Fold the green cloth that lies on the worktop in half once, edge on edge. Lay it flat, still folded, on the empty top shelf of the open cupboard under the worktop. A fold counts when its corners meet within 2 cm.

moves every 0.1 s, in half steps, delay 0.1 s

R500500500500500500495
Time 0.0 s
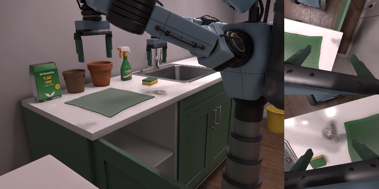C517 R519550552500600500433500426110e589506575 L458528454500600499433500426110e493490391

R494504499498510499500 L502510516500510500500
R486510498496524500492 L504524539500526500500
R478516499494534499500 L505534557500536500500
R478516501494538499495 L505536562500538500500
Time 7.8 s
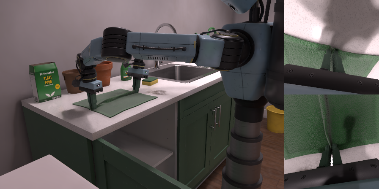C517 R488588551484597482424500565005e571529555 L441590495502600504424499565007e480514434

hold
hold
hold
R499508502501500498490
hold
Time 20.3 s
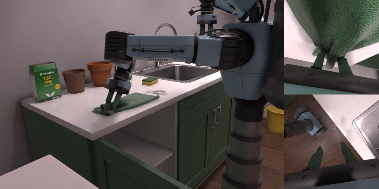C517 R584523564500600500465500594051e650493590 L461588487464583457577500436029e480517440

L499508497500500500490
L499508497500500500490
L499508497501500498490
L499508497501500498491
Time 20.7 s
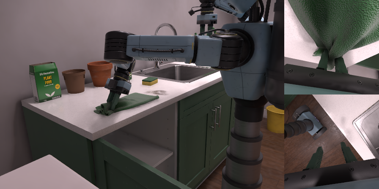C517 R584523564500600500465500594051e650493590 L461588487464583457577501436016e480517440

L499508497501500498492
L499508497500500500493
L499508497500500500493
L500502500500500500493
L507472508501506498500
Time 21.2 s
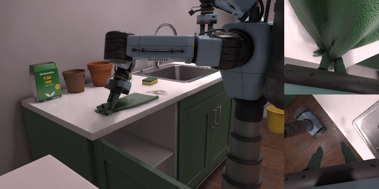C517 R584523564500600500465500594051e650493590 L461588487463583457577501436014e480517440

L517438516500512500500
L521416521500514500500
L523412521498514499500e507450508
L521414522497516501500e513432510
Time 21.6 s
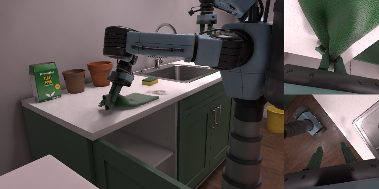C517 R584523564500600500465500594051e650493590 L464575491461583461571501430014e481509440

L521416522499516502500e519420511
L523416521500518500500e521426507
L521418521500522500500e520440505
L521422522497526501500e522442501
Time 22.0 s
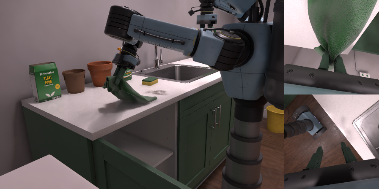C517 R584523564500600500465500594051e650493590 L469556495455583465562501422013e485494442

L520426524499530502500e523442497
L519428526499536502500e521450492
L520430524500540500500
L518430523500540500500
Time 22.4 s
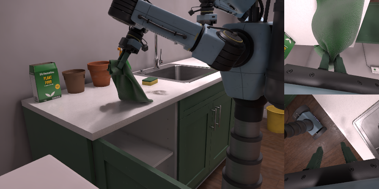C517 R584523564500600500465500594051e650493590 L473540501448582476542500409013e490483440

L517430525499538502500
L521432527499538502500
L526436525499538502500
L533448524500538500500e514474489
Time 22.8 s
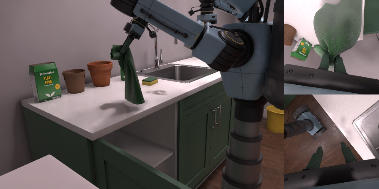C517 R584523564500600500465500594051e650493590 L477525506443581491516500401013e492478438

L542458523498540499500
L557472524498540499500
L567486521499538497500
L573494522499538497500
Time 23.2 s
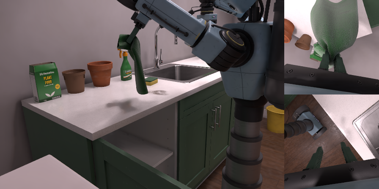C517 R584523564500600500465500594051e650493590 L488517511442581507488499401013e495474437

L577498519498540495500
L581500519498540495500e509490509
L581502519497538497500e512488512
L581502521497538497500e511492516
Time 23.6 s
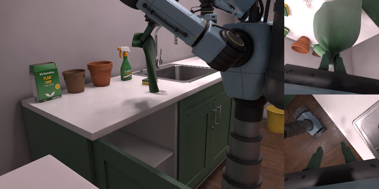C517 R584523564500600500465500594051e650493590 L504517515449583521460499408013e497472439

L581504521498538495500e507496519
L579510520498540495500e503504523
L577520519499540497500e498514530
L572538519501538498500
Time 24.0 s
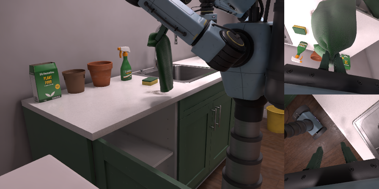C517 R584523564500600500465500594051e650493590 L521518520458585533437499423013e498472445

L570554520501538498500
L566566519501540498500
L564572518500540500500
L564576518500540500500
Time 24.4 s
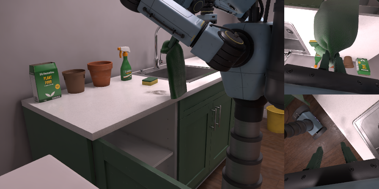C517 R584523564500600500465500594051e650493590 L536530524469585544418500443013e497478453

L566578519501538498500
L564576518501538498500e503536547
L562576517500540500500e508538550
L564576518502540501500e508544552
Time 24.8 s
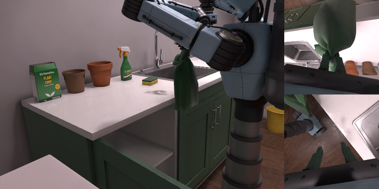C517 R584523564500600500465500594051e650493590 L550547528483584551405500468012e498486464

L565576516503540499500e510548551
L565576516501538498500e513550550
L565576516501538498500e515554549
L565576516501540498500e519554546
